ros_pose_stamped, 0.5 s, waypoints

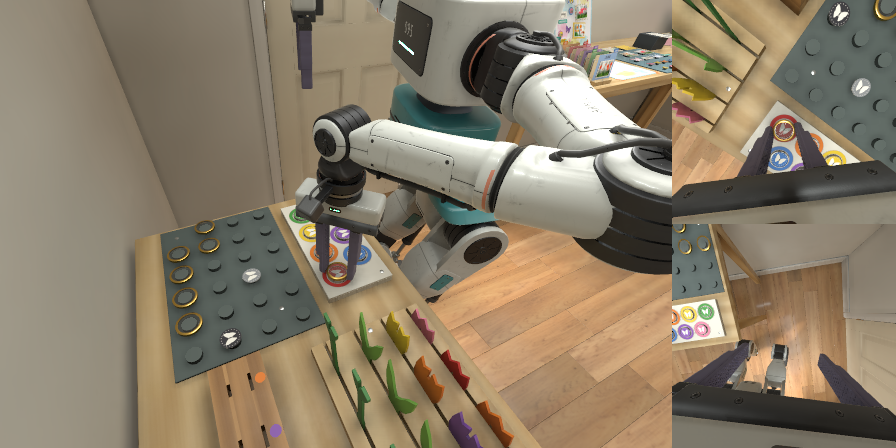R 348 -134 1030, 0 0 -100, 0 -100 0, 128. L 330 323 837, 0 0 -100, 88 -47 0, 40. Base. Camera 398 703 1285, -12 -74 -67, -99 14 2
right_pose: {position: {x: 0.3480, y: -0.1343, z: 1.0302}, orientation: {x: -1.000, y: 0.000, z: 0.000, w: 0.001}}
right_gripper: {position: 0.1280}
left_pose: {position: {x: 0.3297, y: 0.3233, z: 0.8368}, orientation: {x: -0.857, y: -0.515, z: 0.000, w: 0.000}}
left_gripper: {position: 0.0400}
base: {forward: 0.0000, left: 0.0000, turn_left: 0.000}

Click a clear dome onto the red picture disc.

right_pose: {position: {x: 0.3480, y: -0.1344, z: 1.0302}, orientation: {x: -1.000, y: 0.000, z: 0.000, w: 0.001}}
left_pose: {position: {x: 0.3297, y: 0.3231, z: 0.8312}, orientation: {x: -0.857, y: -0.515, z: -0.001, w: 0.001}}
left_gripper: {position: 0.0298}
base: {forward: -0.0002, left: 0.0000, turn_left: 0.000}
